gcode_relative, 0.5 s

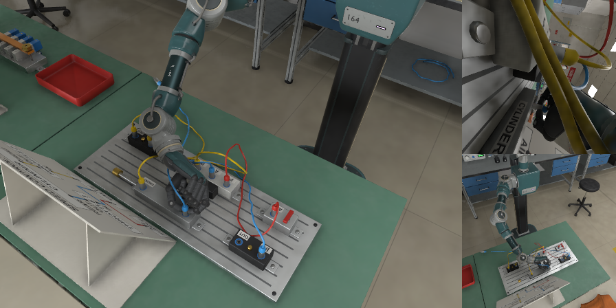R 749 -105 56, 81 34 -47, -35 93 8, 0, tips 15 36 106, 19 57 108, 6 45 62, -11 43 56, -22 42 51. Base. Camera 1082 217 782, -56 -35 -75, -56 83 3

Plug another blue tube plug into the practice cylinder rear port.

G91 G1 X-5.6 Y-0.9 Z1.3 A0.0 B0.0 C0.0 S3.4
M100 (thumb) -6.4 -26.9 17.2
M100 (index) -6.3 24.7 18.7
